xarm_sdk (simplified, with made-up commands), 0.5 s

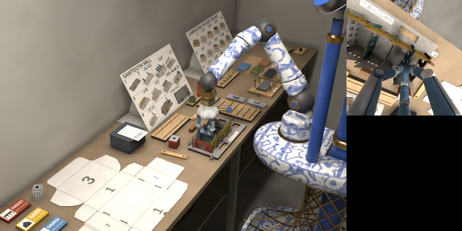R 380 240 67, 0 -3 -100, 0 100 -3, 0, tips 0 -9 146, 5 4 146, -6 5 145. Base. Camera -367 1712 1180, 45 -72 -53, -85 -53 -1
arm.set_servo_cartesian([380.3, 240.3, 66.8, -178.3, -0.2, -180.0])
arm.set_gripper_position(0)
arm.move_thumb(0.0, -9.3, 146.3)
arm.move_index(5.2, 4.4, 145.6)
arm.move_middle(-6.1, 4.6, 145.1)
base.move(0.0, 0.0, 0.0)

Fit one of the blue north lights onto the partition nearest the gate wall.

arm.set_servo_cartesian([381.2, 240.9, 66.5, -178.4, -0.2, -180.0])
arm.set_gripper_position(32)
arm.move_thumb(0.0, -12.8, 146.1)
arm.move_index(8.5, 6.4, 145.5)
arm.move_middle(-8.9, 6.5, 144.9)
base.move(0.0, -0.1, 0.0)
